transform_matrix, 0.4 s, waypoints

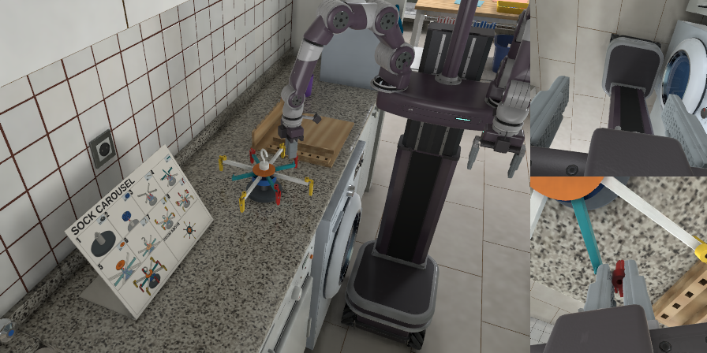R 311 -458 127, 0 1 -100, -73 -68 0, 14. L 383 156 280, 0 0 -100, 0 -100 0, 94. Base. Camera 1531 -48 971, -74 -31 -59, -39 92 0
right matrix: 0.685 -0.729 -0.005 0.311 -0.729 -0.685 0.010 -0.458 -0.010 -0.003 -1.000 0.127; gripper: 0.014
left matrix: 1.000 0.000 -0.001 0.383 0.000 -1.000 0.001 0.156 -0.001 -0.001 -1.000 0.280; gripper: 0.094
base: 0.000 0.000 0.000

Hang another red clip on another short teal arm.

right matrix: 0.685 -0.729 -0.005 0.312 -0.729 -0.685 0.010 -0.455 -0.010 -0.003 -1.000 0.127; gripper: 0.000
